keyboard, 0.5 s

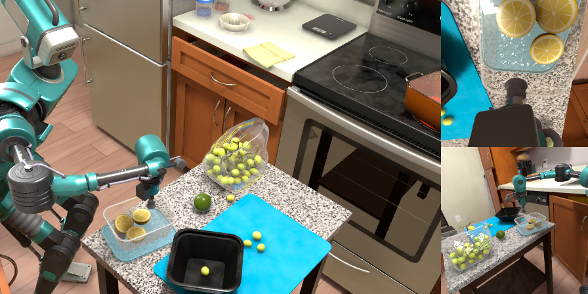R -105 944 940, 0 100 0, -80 0 60, 40. Camera 1817, 5 61 79, 100 -8 0

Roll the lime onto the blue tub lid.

> a5 f82 s3
